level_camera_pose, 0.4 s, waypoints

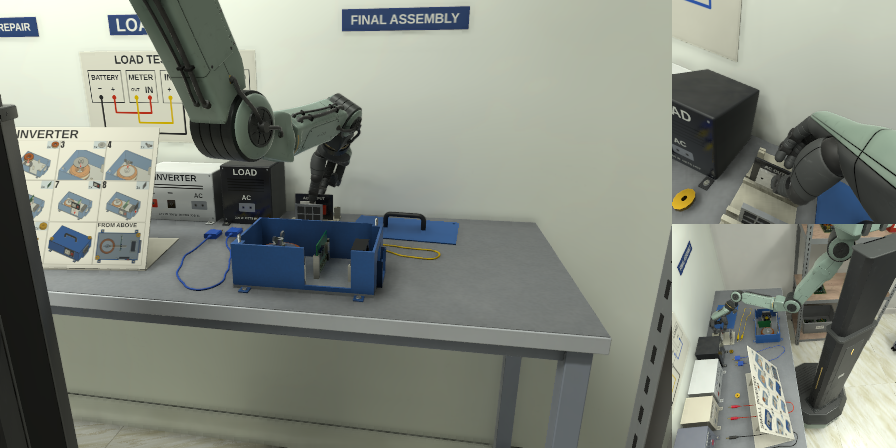R -53 300 1193, -29 95 13, 19 -7 98, 20, tips 19 37 148, 30 76 149, 8 76 150, -14 48 79. Base. Camera 381, 0 30 95, 100 0 0
R487575548471595513519493598020t500500500i500500500m500500500r500500500 B500500500

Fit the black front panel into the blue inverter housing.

R487575548471595513519493598012t500505500i500497500m500495500r500500499
